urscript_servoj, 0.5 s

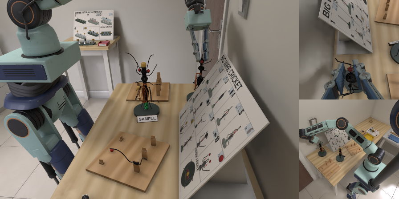R joints -6 61 40 66 114 -86 130, 635 121 216, 13 -55 -83, -97 -22 0, 22. Torso joints 427. Base. Camera 532 -727 489, -12 86 -49, 99 12 -5
servoj([-0.0985, 1.0699, 0.6912, 1.1519, 1.9838, -1.4938, 2.2707])
rq_move(215)
set_torso([0.427])
set_base([0.000, 0.000, 0.0000])

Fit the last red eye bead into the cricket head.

servoj([-0.0957, 0.9811, 0.7192, 1.2048, 2.0118, -1.5269, 2.2570])
